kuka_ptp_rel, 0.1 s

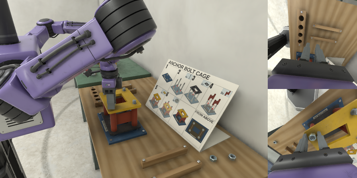R joints 128 30 60 127 91 77 -91, 352 -69 168, 0 0 -100, 47 88 0, 34. L joints 127 67 58 112 -43 -106 -21, 459 306 212, 0 0 -100, 100 -9 0, 20. Torso joints 743. Base. Camera 145 -677 538, 41 80 -43, 89 -46 -1

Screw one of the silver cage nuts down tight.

R: PTP_REL {A1 -0.10, A2 0.06, A3 0.11, A4 0.06, A5 -0.11, A6 0.11, A7 -12.77}
